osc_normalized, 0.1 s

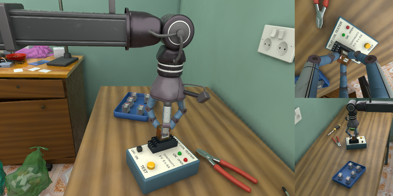R 484 676 116, 0 -1 -100, -27 -96 1, 26, tips 0 -21 144, 19 9 145, -18 9 145. Camera 769 339 405, -66 62 -42, 67 74 4

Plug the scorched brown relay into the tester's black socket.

[0.000, 0.000, 0.000, 0.000, 0.000, 0.000, 0.50, 0.000, -0.043, 0.001, 0.045, 0.023, 0.001, -0.045, 0.029, 0.001]
